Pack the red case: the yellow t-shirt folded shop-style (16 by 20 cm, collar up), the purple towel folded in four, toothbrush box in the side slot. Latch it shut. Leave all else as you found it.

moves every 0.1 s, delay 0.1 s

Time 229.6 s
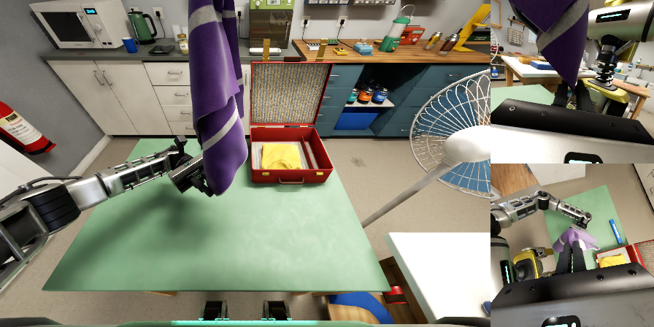C549 R494501314443582505508500600005e578504299 L482585302570479432430500428016e407571283 E500549

L500500500500500500497
hold
L500500500500500500497
hold
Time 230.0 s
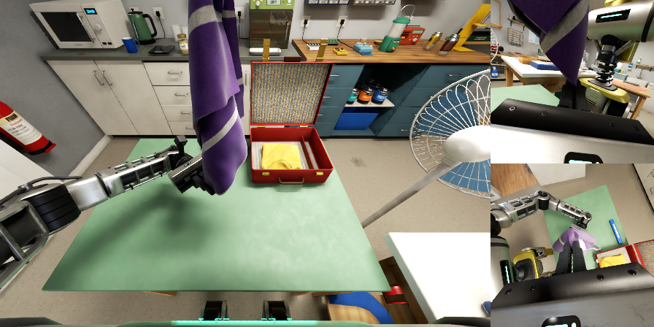C549 R494501314443582505508500600005e578504299 L482585302570479432430500428003e407571283 E500549

hold
hold
R501500500 L494497502502498502500
L487494505503496504500
R501501499500500501500 L479491508504494505500
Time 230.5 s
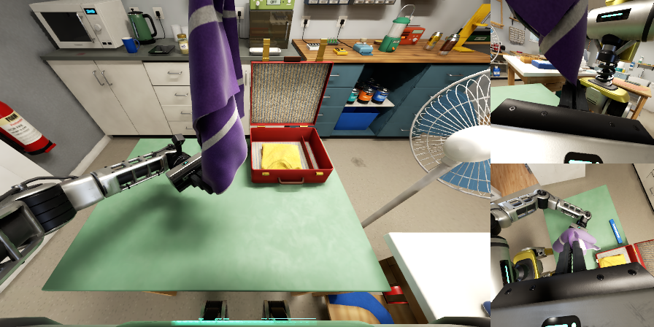C549 R494501314443582505508500600005e578504299 L480584303572482433432500427003e406570282 E500549

R502503499 L474488511504492506500
R503504500500500502500 L471484512505491508500e471476489
R503505500 L470482512506490509500
R503506499500500502500 L472480512507489509500
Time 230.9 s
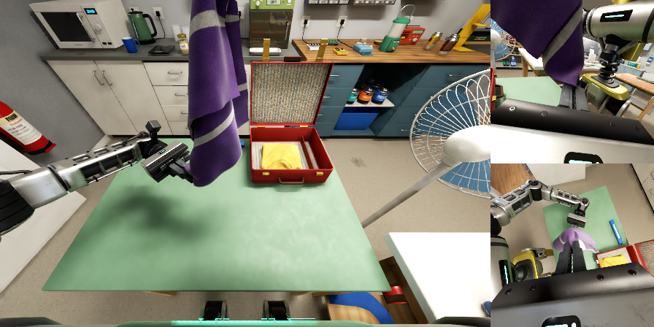C549 R495503314441581505509500600005e580506299 L467577308582497443443499418003e392559277 E500549

R503506499500499502500 L475479511507490509500
R504507500500499503500 L480478509506491510500
R504508500500499504500 L483476508505491510500
R505508500501499504500 L484474507504491511500
